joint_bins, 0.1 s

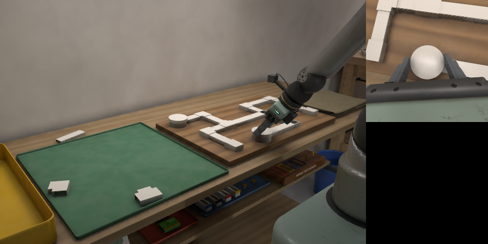R joints 81 38 51 132 -23 0 -34, 457 -189 58, 56 14 -82, 25 -97 0, 67. Torso joints 511. Camera -166 642 477, 72 -58 -37, -63 -78 1

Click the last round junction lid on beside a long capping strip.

131 127 131 128 129 130 128 136 128
